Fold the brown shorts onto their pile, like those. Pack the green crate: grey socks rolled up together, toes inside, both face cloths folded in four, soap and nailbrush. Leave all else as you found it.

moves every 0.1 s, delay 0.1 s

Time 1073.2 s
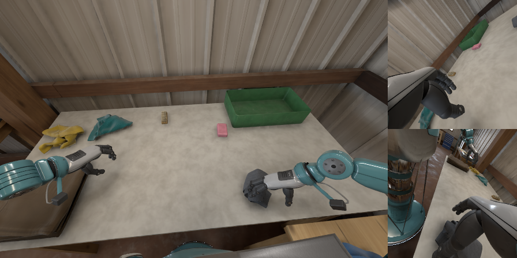C548 R567638292504597478405511529096t515488623i522606624m504606625e635563250 L425624317512597523455526414041t515481625i521426625m504426625e370552233 E492548

R489508517501501486500e480545509
R488504521503502486500e477541513
R488501522504504486500e477534516
R489497523504505488500e478526518
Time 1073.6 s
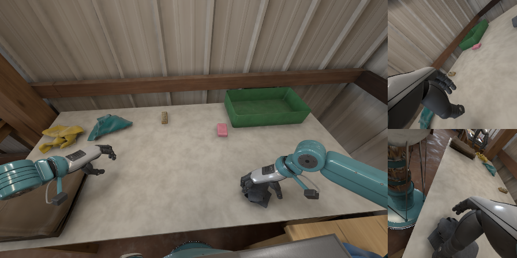C548 R563640300523595480410529533096t515488623i522606624m504606625e626580255 L425624317512597523455526414041t515481625i521426625m504426625e370552233 E492548

R489495521505505490500e480520517
R491495517504504492500e484514515
R494496512503503495500e489509511
R497497507502501497500e494505505
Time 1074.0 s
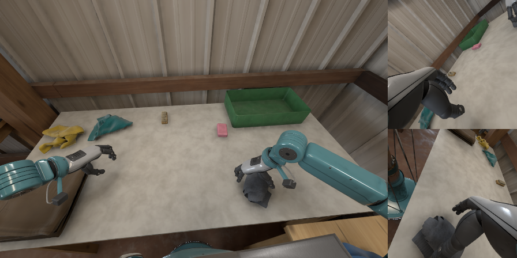C548 R560639307533593483416537539096t515488623i522606624m504606625e620586260 L425624317512597523455526414041t515481625i521426625m504426625e370552233 E492548

R499499502501500499500
hold
hold
hold
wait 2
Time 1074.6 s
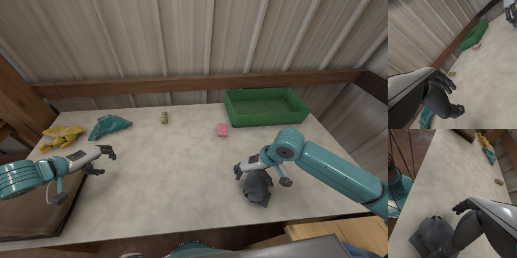C548 R560638308534593484417538540096t515488623i522606624m504606625e618588262 L425624317512597523455526414041t515481625i521426625m504426625e370552233 E492548

hold
Rt500511502i500492501m500494500
R500502499t500516502i500486501m500489500
R500504499t500516501i500486501m500489500
R500506498500501499500t500510500i500489500m500489500
R501507498t500503500i500496500m500490500
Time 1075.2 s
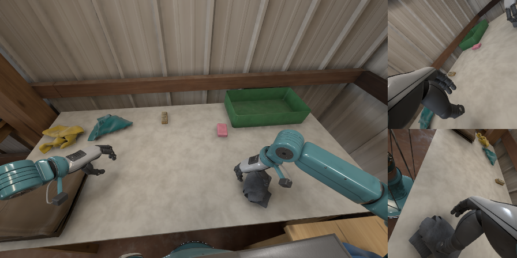C548 R560640308534593483417538541071t515506625i521589626m504594625e618588261 L425624317512597523455526414041t515481625i521426625m504426625e370552233 E492548

R501508498t500502500i500497500m500495500
R501509498499500499500i500501500m500501500
R500509498t500508500i500496500m500500499
R500508498500501499500t500501500i500499500m500497500
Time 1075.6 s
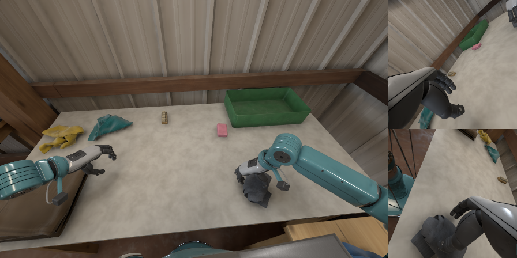C548 R560643307535592482418539541065t515508625i521587626m504590625e617589260 L425624317512597523455526414041t515481625i521426625m504426625e370552233 E492548

R501508497500501499500t500507500i500495500m500496500
R501508497t500497500i500501500
R502509498
R502509499
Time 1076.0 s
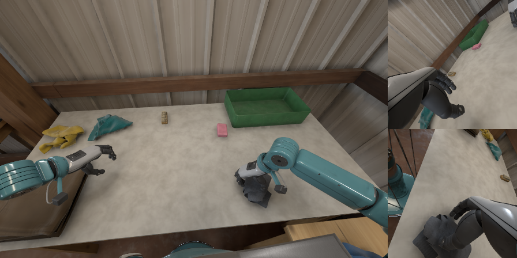C548 R560647306536592482418540541061t515509625i521585626m504586625e617590259 L425624317512597523455526414041t515481625i521426625m504426625e370552233 E492548

R502509499
R502508499
R502508499
R502507499
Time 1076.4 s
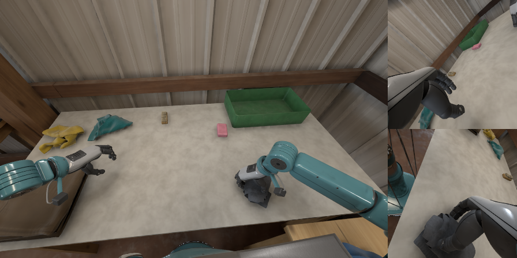C548 R561650305536592482418540541063t515508625i521586626m504586625e617590258 L425624317512597523455526414041t515481625i521426625m504426625e370552233 E492548

R502507499
R502505499
R501503500t500501500i500498500m500498500
R501501500t500506500i500496500
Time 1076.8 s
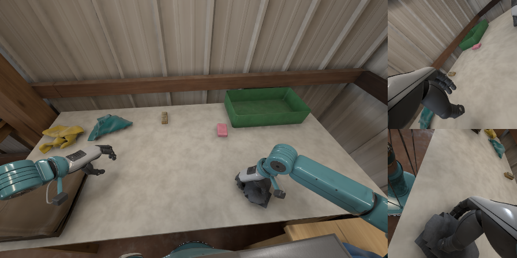C548 R562652305536592482418540541063t515508625i521586626m504585625e617590257 L425624317512597523455526414041t515481625i521426625m504426625e370552233 E492548

R501501500t501521498i499487499m500493499
R501501500t502535493i499478497m500488498
R501501500t503537489i499475495m500484497
R501501499t502523492i500482495m500485497
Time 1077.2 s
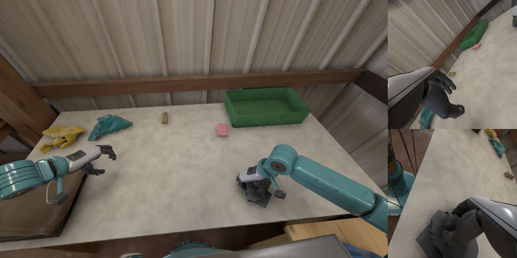C548 R562653305536592482418540541024t516533622i520568624m504576624e617590257 L425624317512597523455526414041t515481625i521426625m504426625e370552233 E492548

R501501499t501509497i500491498m500490499
R501501499t500501500i500496499m500497500
R501502500t499491503i500503501m500503502
Rt498484504i500508502m500506502
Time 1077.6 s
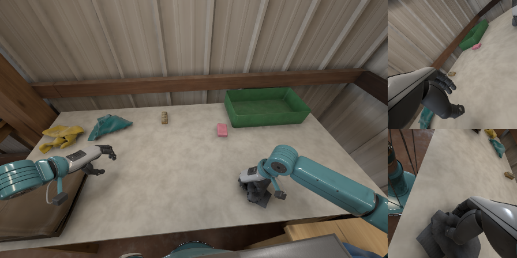C548 R563653305536592482418540542016t517535621i521565623m504568623e618590257 L425624317512597523455526414041t515481625i521426625m504426625e370552233 E492548

R501501499t498484503i501509502m500506502
Rt499487502
Rt499494501i500499500m500499500
R501501500t500501501i500499500m500499500
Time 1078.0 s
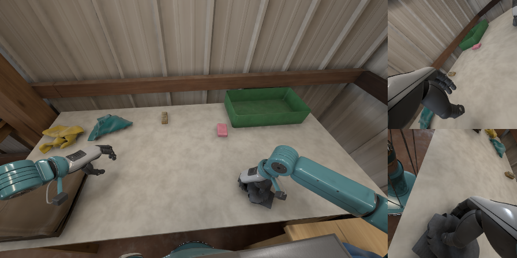C548 R563653304536592482418540541039t515519625i521573625m504573625e618590257 L425624317512597523455526414041t515481625i521426625m504426625e370552233 E492548

Rt501512498i500495499m500497499
Rt502520496i500491498m500495499
Rt502526492i499486496m500493497
Rt503530488i499481494m501490497
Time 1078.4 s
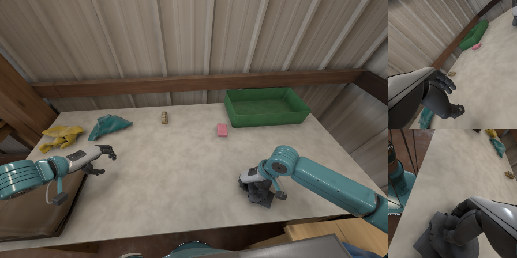C548 R563654304536592482418540541016t516535622i521564623m504568624e618590257 L425624317512597523455526414041t515481625i521426625m504426625e370552233 E492548

R500500500t503525489i499484495m501491497
R501500499t503524489i499484495m500491498
Rt503525488i499483494m500492498
R501501499t503527488i500482494m500491498
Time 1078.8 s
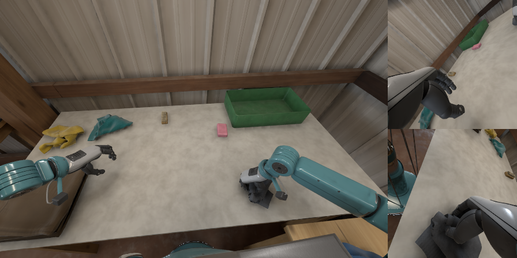C548 R564653304536592482418540542009t516538622i520561623m504563623e618590256 L425624317512597523455526414041t515481625i521426625m504426625e370552233 E492548

R501501500
Rt503528486i500481492m500490497
R501501500t503529486i499480492m500489497
R502501499
Rt503530485i500479492m501490496
